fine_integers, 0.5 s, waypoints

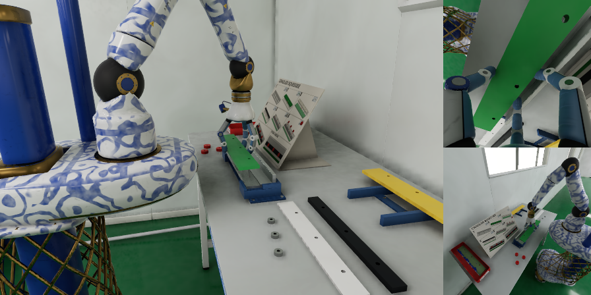R 382 171 96, -4 -1 -100, 100 -1 -4, 69, tips 0 -48 147, 34 20 146, -35 20 146. Base. Camera 165 -772 406, 16 94 -30, 98 -18 -4
38209,17101,9568,-22142,-21989,585,6943,0,-4837,14689,3419,2016,14585,-3455,2032,14596,0,0,0

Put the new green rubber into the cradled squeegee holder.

38142,17145,8933,-22135,-21988,598,5269,0,-3255,14453,2391,1316,14369,-2371,1414,14393,1,-2,0
